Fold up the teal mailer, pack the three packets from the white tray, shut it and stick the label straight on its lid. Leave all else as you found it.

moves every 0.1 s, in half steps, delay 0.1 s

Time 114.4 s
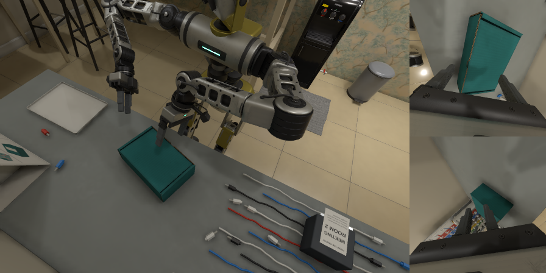C556 R437653377503550413539579547030e415616493 L485650347471591468441458432100e556588324

R413512544545538480500 L557494413494504506500
R427506555545538480500 L557498410489510511500e616522501
R442498566545538480500 L555500409487512516500e623528511
R453492577545540480500 L552498409486514517460e625532521
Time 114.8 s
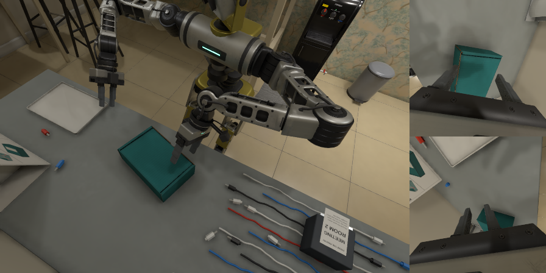C556 R420655387491576435564554555030e416612494 L497649328465587466440451437070e580591322

R467486585545540480500 L554500410485514519470
R480482592545538480500 L555500412485514519500
R494478598546538481500 L554498410485514519500
R507472602548538480500 L554498410485516519500
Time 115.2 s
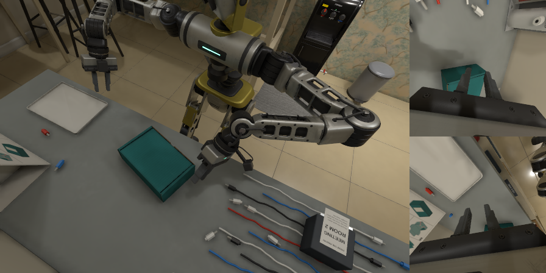C556 R414652403490592462582529548030e417610496 L507649311451579462441438447029e605599328

R517468603546540478500 L554498410483516520500
R523466597544538481500 L554500413485514519500
R518478562528524488500 L554498413485514519500
R506492523511508497500 L554498413485516519500
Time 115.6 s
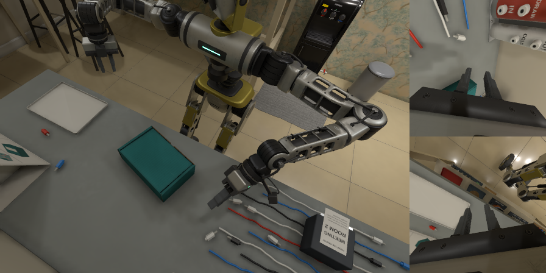C556 R417645425499600495596503529030e417608497 L518649292437566460446425461029e621606338

L548496419486514517500
L544496426485512516500
L535498444487510513500
L519498471
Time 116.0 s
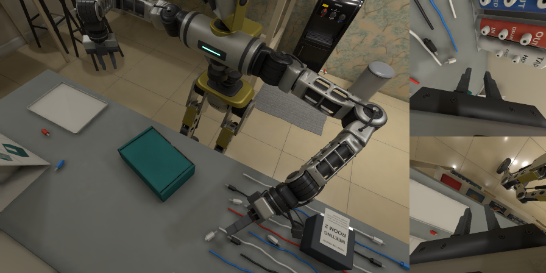C556 R418644427500600500597500525030e417608497 L530648273424552461454415476029e625608342

hold
hold
hold
hold
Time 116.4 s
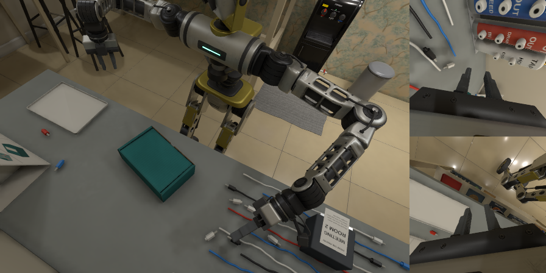C556 R418644427500600500597500525030e417608497 L531648271423550461455413478029e625608342

hold
L499500501
hold
L499500501
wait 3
B500500506
B500500518
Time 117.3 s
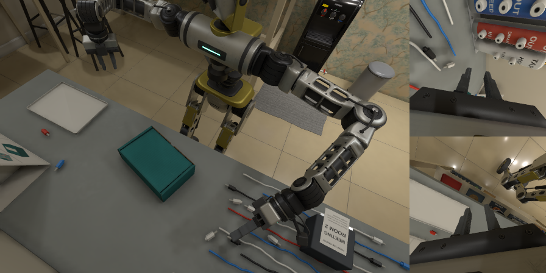C556 R418644427500600500597500525030e417608497 L531648271423550461455414478029e625608342

B500500532
R501500499 L503500500 B500500545
L503500500 B500500556
R501500499 L503500500 B500500565
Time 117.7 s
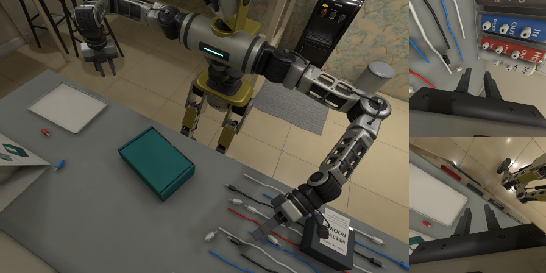C556 R419644415500600500593500536030e412608487 L549648272427550453458414473029e632608350

R501500499 L503500500 B500500571
B500500575
B500500576
B500500574
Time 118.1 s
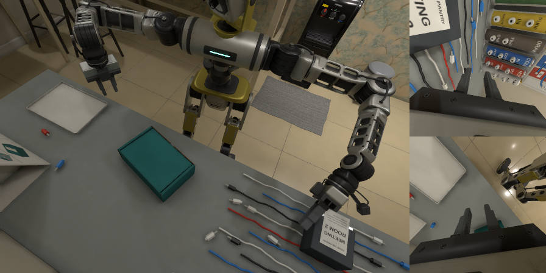C556 R426644394500600500585500552030e405608460 L579648277437550441463414466029e648608372

B500500569
B500500562
B500500553
B500500542
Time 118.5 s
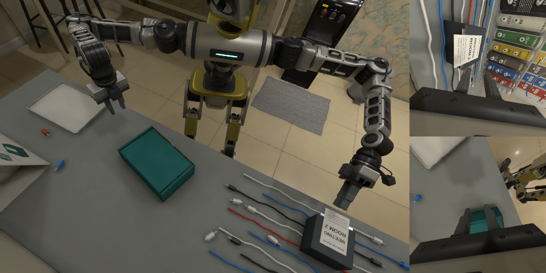C556 R438644371500600500571500570030e402608433 L614648292452550428472414458029e659608398

L499500499 B500500529
R499500501 B500500515
L497500497
R499500501
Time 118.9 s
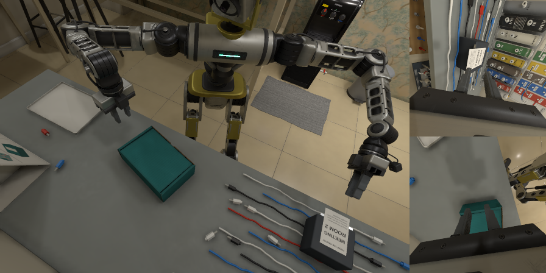C556 R443644364500600500566500575030e403608421 L625648298458550425475413456029e662608409

L499500499
hold
hold
L493538493500498500500
L486574483
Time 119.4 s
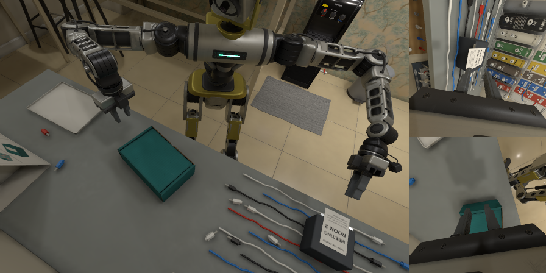C556 R443644364500600500566500575030e403608422 L624648298457550425475414456029e662608409

L484570476500498500500
L484540471
L481518468
L481510465
